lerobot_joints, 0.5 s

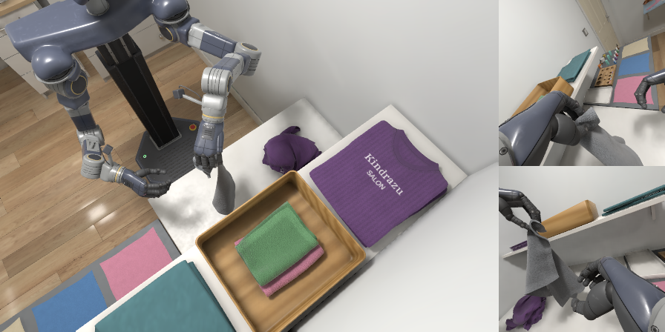R joints 60 17 -49 112 64 -63 23, 497 -121 287, 19 87 -46, 98 -11 19, 32, tips 15 23 124, 21 71 126, 4 70 125, -13 71 122, -27 73 109. L joints 19 92 -52 71 77 -79 0, 596 12 452, 12 -12 -99, -66 73 -17, 3, tips 17 -40 123, 22 -58 125, 4 -57 125, -13 -53 120, -28 -54 109. Torso joints 600. Base. Camera 960 -88 1286, -30 21 -93, 58 81 0
{"right_j1.pos": 60.1, "right_j2.pos": 17.4, "right_j3.pos": -49.1, "right_j4.pos": 112.4, "right_j5.pos": 64.2, "right_j6.pos": -63.5, "right_j7.pos": 23.0, "right_grip.pos": 33, "right_thumb_x.pos": 15.1, "right_thumb_y.pos": 23.5, "right_thumb_z.pos": 124.2, "right_index_x.pos": 21.0, "right_index_y.pos": 70.6, "right_index_z.pos": 125.6, "right_middle_x.pos": 4.1, "right_middle_y.pos": 70.4, "right_middle_z.pos": 124.9, "right_ring_x.pos": -12.7, "right_ring_y.pos": 71.0, "right_ring_z.pos": 122.0, "right_little_x.pos": -27.5, "right_little_y.pos": 72.9, "right_little_z.pos": 109.4, "left_j1.pos": 19.1, "left_j2.pos": 92.1, "left_j3.pos": -52.4, "left_j4.pos": 70.6, "left_j5.pos": 77.3, "left_j6.pos": -79.1, "left_j7.pos": 0.3, "left_grip.pos": 3, "left_thumb_x.pos": 17.5, "left_thumb_y.pos": -39.9, "left_thumb_z.pos": 123.4, "left_index_x.pos": 21.6, "left_index_y.pos": -57.7, "left_index_z.pos": 125.2, "left_middle_x.pos": 3.6, "left_middle_y.pos": -57.4, "left_middle_z.pos": 125.3, "left_ring_x.pos": -12.7, "left_ring_y.pos": -53.4, "left_ring_z.pos": 120.3, "left_little_x.pos": -27.8, "left_little_y.pos": -54.3, "left_little_z.pos": 109.1, "t1.pos": 599.8, "forward.pos": 0.0, "left.pos": 0.0, "turn_left.pos": 0.0}

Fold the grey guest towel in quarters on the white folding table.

{"right_j1.pos": 55.5, "right_j2.pos": 15.0, "right_j3.pos": -48.8, "right_j4.pos": 109.6, "right_j5.pos": 62.3, "right_j6.pos": -55.6, "right_j7.pos": 31.5, "right_grip.pos": 34, "right_thumb_x.pos": 15.1, "right_thumb_y.pos": 22.9, "right_thumb_z.pos": 124.2, "right_index_x.pos": 20.9, "right_index_y.pos": 70.8, "right_index_z.pos": 125.5, "right_middle_x.pos": 4.1, "right_middle_y.pos": 70.5, "right_middle_z.pos": 124.9, "right_ring_x.pos": -12.7, "right_ring_y.pos": 70.7, "right_ring_z.pos": 122.0, "right_little_x.pos": -27.5, "right_little_y.pos": 73.1, "right_little_z.pos": 109.4, "left_j1.pos": 17.6, "left_j2.pos": 91.6, "left_j3.pos": -49.9, "left_j4.pos": 65.1, "left_j5.pos": 82.4, "left_j6.pos": -80.7, "left_j7.pos": -11.5, "left_grip.pos": 0, "left_thumb_x.pos": 17.4, "left_thumb_y.pos": -57.5, "left_thumb_z.pos": 116.1, "left_index_x.pos": 20.6, "left_index_y.pos": -47.1, "left_index_z.pos": 120.9, "left_middle_x.pos": 4.3, "left_middle_y.pos": -51.2, "left_middle_z.pos": 122.6, "left_ring_x.pos": -12.6, "left_ring_y.pos": -53.7, "left_ring_z.pos": 120.6, "left_little_x.pos": -27.8, "left_little_y.pos": -53.7, "left_little_z.pos": 109.1, "t1.pos": 599.8, "forward.pos": 0.2, "left.pos": 0.0, "turn_left.pos": 0.0}
